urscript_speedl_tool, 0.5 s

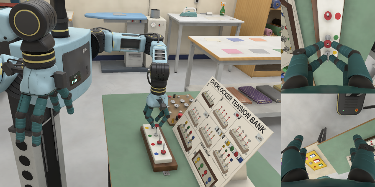R -191 312 482, 0 100 0, 28 0 96, 112, tips 19 -66 131, 19 66 131, -19 66 131, -19 -66 131. L 88 561 898, 0 100 0, -98 0 -18, 14, tips 19 14 131, 19 -17 131, -19 -9 129, -19 10 129. Base. Camera 660, 2 44 90, 100 -5 0

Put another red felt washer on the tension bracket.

speedl(in_tool([0.000, 0.000, 0.000, 0.00, 0.00, 0.00]), a=5) # right
rq_move(0) # right
set_thumb([0.000, 0.000, 0.000]) # right
set_index([0.000, 0.000, 0.000]) # right
set_middle([0.000, 0.000, 0.000]) # right
set_ring([0.000, 0.000, 0.000]) # right
speedl(in_tool([-0.001, -0.001, 0.041, 0.00, 0.00, 0.00]), a=5) # left
rq_move(255) # left
set_thumb([0.000, 0.000, 0.000]) # left
set_index([0.000, 0.000, 0.000]) # left
set_middle([0.000, 0.000, 0.000]) # left
set_ring([0.000, 0.000, 0.000]) # left
set_base([0.000, 0.000, 0.000])
